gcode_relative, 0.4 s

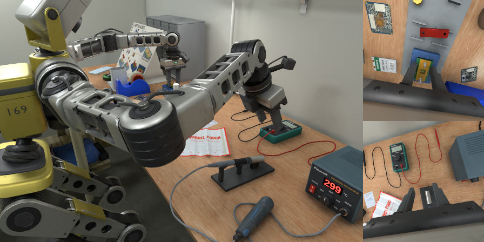R 498 -409 143, 47 0 -88, 0 -100 0, 45. L 550 240 47, 0 3 -100, -100 -1 0, 36. Base. Camera 7 -834 460, 42 78 -46, 87 -48 -2

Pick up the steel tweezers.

T2 G91 G1 X-2.8 Y-1.2 Z18.7 A0.0 B0.0 C0.3 S35.5
